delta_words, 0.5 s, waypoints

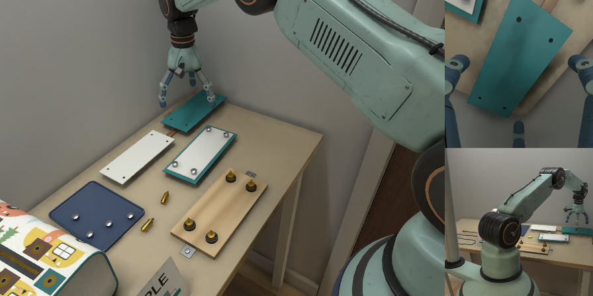R -106 481 795, 1 100 -1, -84 1 55, 138, tips 0 -77 147, 67 39 147, -67 38 146. Base. Camera 540, -2 65 76, 100 3 0

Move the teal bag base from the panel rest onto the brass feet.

R left 2 down 34 away 2 tipaway 0 close 1t500500500i500500500m500500500 B500500500
